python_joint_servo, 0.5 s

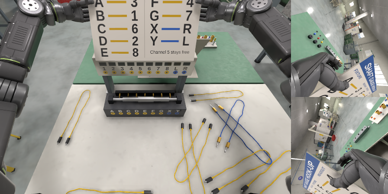R joints 82 39 -67 52 140 -47 55, 724 -191 477, 10 98 17, 86 0 -51, 44, tips 13 11 104, 17 67 106, 4 67 105, -10 67 103, -23 70 91. L joints 70 32 -35 52 110 -57 63, 724 195 476, 10 -98 17, -86 0 51, 44, tips 13 -11 104, 17 -68 106, 3 -67 105, -10 -68 102, -24 -70 92. Torso joints 863. Base. Head 0 53. Camera 130 0 675, 60 0 -80, 0 -100 0
right.servo_j([1.423, 0.687, -1.164, 0.914, 2.443, -0.813, 0.953])
right.gripper.move(0.044)
right.move_thumb(0.013, 0.011, 0.104)
right.move_index(0.017, 0.067, 0.106)
right.move_middle(0.004, 0.067, 0.105)
right.move_ring(-0.010, 0.067, 0.103)
right.move_little(-0.023, 0.070, 0.091)
left.servo_j([1.226, 0.562, -0.611, 0.907, 1.922, -0.996, 1.098])
left.gripper.move(0.044)
left.move_thumb(0.013, -0.011, 0.104)
left.move_index(0.017, -0.068, 0.106)
left.move_middle(0.003, -0.067, 0.105)
left.move_ring(-0.010, -0.068, 0.102)
left.move_little(-0.024, -0.070, 0.092)
torso.move(0.863)
base.move(0.000, 0.000, 0.000)
head.move(-0.002, 0.919)

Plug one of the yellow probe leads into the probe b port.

right.servo_j([1.373, 0.799, -1.116, 0.975, 2.466, -0.868, 0.923])
right.move_thumb(0.013, 0.010, 0.104)
right.move_index(0.017, 0.068, 0.106)
right.move_ring(-0.011, 0.067, 0.102)
left.servo_j([1.161, 0.661, -0.554, 0.966, 1.966, -1.055, 1.073])
left.gripper.move(0.045)
left.move_thumb(0.013, -0.010, 0.105)
left.move_middle(0.003, -0.068, 0.105)
left.move_little(-0.023, -0.069, 0.091)
